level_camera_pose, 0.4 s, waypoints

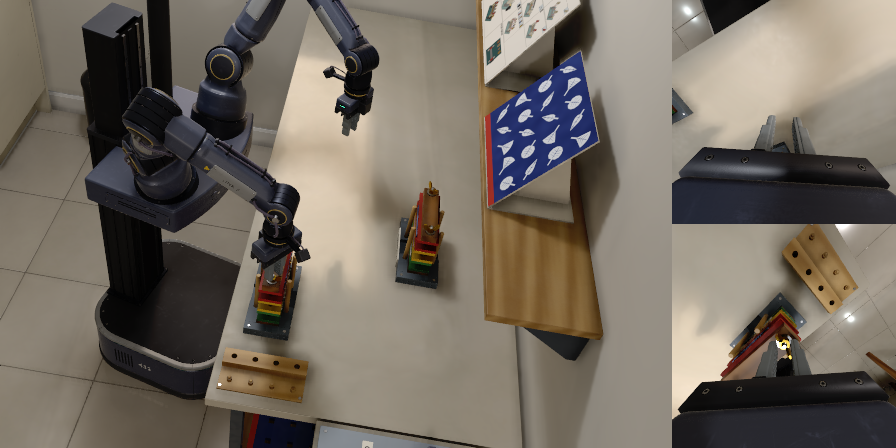R 26 1330 1091, 0 100 0, -71 0 -70, 19. L 203 1293 1591, 0 100 0, 60 0 80, 24. Base. Camera 1535, 9 72 68, 99 -13 0
R507833523500600500429500430019 L551823648500600500560500580024 B500500500

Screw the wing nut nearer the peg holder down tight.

R506834523500600500419500441019
